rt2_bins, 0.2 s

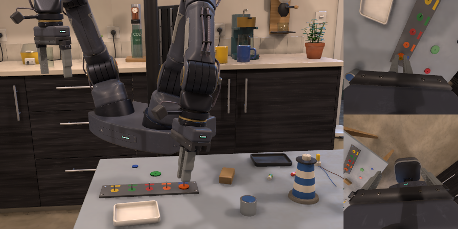R 437 89 253, 0 0 -100, 0 -100 0, 110. L 373 494 37, 16 -7 -98, -42 -91 0, 11. Camera 943 979 374, -72 -65 -25, -67 74 -2

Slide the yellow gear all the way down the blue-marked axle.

0 128 128 128 128 128 128 0 128 128 126 128 128 128 255
